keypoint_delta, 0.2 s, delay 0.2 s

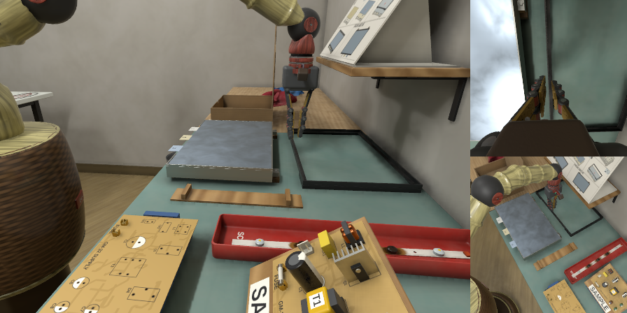R 175 238 794, 0 100 0, 100 0 -9, 13. Base. Camera 300, 0 37 93, 100 0 0

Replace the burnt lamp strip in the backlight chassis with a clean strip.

R500524500 B500500500
